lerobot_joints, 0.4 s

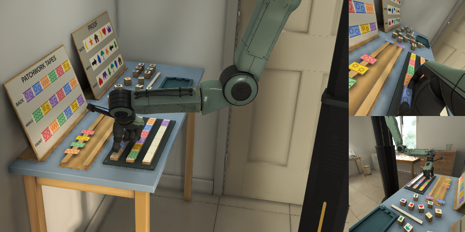R joints -30 11 76 -38 -92 116, 551 108 816, 19 2 -98, 13 -99 1, 21, tips 22 28 129, 23 84 130, 8 52 84, -13 50 74. Torso joints 772. Base. Camera -183 1212 1565, 40 -81 -43, -89 -45 3
{"j1.pos": -29.6, "j2.pos": 10.9, "j3.pos": 75.8, "j4.pos": -38.3, "j5.pos": -92.4, "j6.pos": 116.0, "grip.pos": 19, "thumb_x.pos": 22.1, "thumb_y.pos": 27.6, "thumb_z.pos": 128.5, "index_x.pos": 22.6, "index_y.pos": 83.8, "index_z.pos": 130.2, "middle_x.pos": 8.0, "middle_y.pos": 52.3, "middle_z.pos": 83.7, "ring_x.pos": -13.3, "ring_y.pos": 49.6, "ring_z.pos": 74.3, "t1.pos": 771.7, "forward.pos": 0.0, "left.pos": 0.0, "turn_left.pos": 0.0}

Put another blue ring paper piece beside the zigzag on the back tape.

{"j1.pos": -29.6, "j2.pos": 10.8, "j3.pos": 75.6, "j4.pos": -38.3, "j5.pos": -92.3, "j6.pos": 116.1, "grip.pos": 24, "thumb_x.pos": 22.1, "thumb_y.pos": 23.1, "thumb_z.pos": 128.2, "index_x.pos": 22.2, "index_y.pos": 87.5, "index_z.pos": 130.0, "middle_x.pos": 8.0, "middle_y.pos": 52.3, "middle_z.pos": 83.6, "ring_x.pos": -13.3, "ring_y.pos": 49.1, "ring_z.pos": 75.1, "t1.pos": 771.6, "forward.pos": 0.0, "left.pos": 0.0, "turn_left.pos": 0.0}
